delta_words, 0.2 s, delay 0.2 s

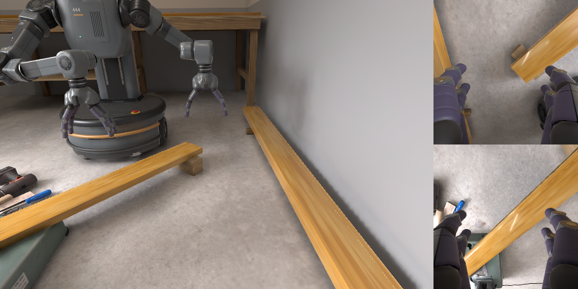R -510 346 888, 0 100 0, 100 0 6, 151, tips 22 -87 176, 22 87 176, -22 87 176, -22 -87 176. L -54 325 1068, 0 100 0, -100 0 -6, 151, tips 22 88 176, 22 -88 176, -22 -88 176, -22 88 176. Camera 635, -1 42 91, 100 1 0

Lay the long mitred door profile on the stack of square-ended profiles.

R down 8 L down 8
